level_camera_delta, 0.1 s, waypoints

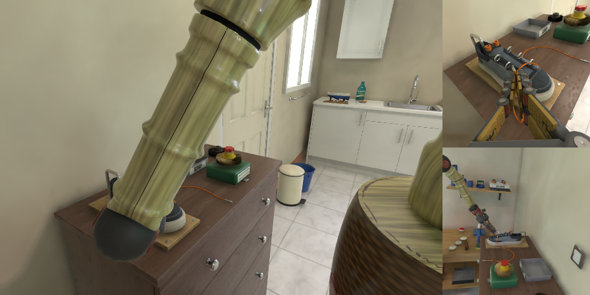R -176 344 513, -18 46 87, 98 7 17, 3. Base. Camera 440, 0 33 94, 100 -1 0

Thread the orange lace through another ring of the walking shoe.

R494501502500500500497 B500500500
